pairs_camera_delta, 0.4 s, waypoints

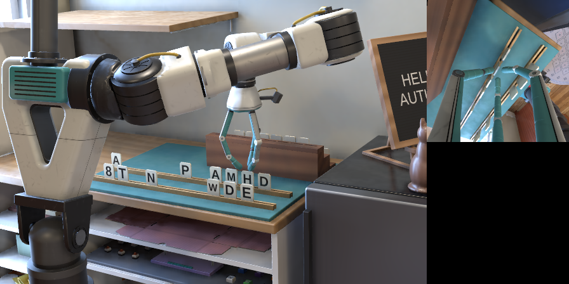R 83 57 1785, 5 96 28, -52 26 -81, 21, tips 0 -17 200, 15 8 199, -15 8 199. Base. Camera 615, -5 -96 -27

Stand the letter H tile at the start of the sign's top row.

position x=+1 y=+15 z=+0 rotation rx=-0.5 ry=-0.1 rz=+0.4 grip=-3 thumb thumb_x=+0 thumb_y=+3 thumb_z=+0 index index_x=-3 index_y=-1 index_z=+0 middle middle_x=+2 middle_y=-1 middle_z=+0 | base forward=+0 left=+0 turn_left=+0.0
